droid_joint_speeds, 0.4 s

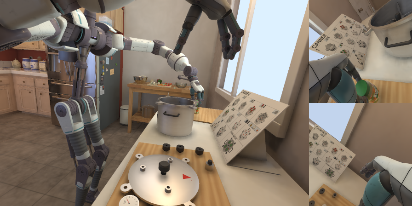R joints 68 64 -34 102 68 -85 20, 688 -436 1268, -1 0 -100, 99 12 -1, 119, tips 21 -14 152, 34 129 154, 9 130 155. L joints 104 46 -120 91 99 -27 -19, 754 202 977, 10 7 -99, -57 82 0, 24, tips 22 -26 153, 23 -87 155, 9 -54 83. Torso joints 561. Base. Camera 646 -895 1213, -18 96 -24, 98 20 8

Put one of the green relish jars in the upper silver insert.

[0.00, 0.00, 0.00, 0.00, 0.00, 0.00, 0.00, 0.00, 0.000, 0.000, 0.000, 0.000, 0.000, 0.000, 0.000, 0.000, 0.000, 0.34, -0.07, -0.08, 0.28, -0.20, -0.12, 0.54, 0.92, 0.000, 0.000, 0.000, 0.000, 0.000, 0.000, 0.000, -0.003, -0.011, 0.000, 0.000, 0.000, 0.000]
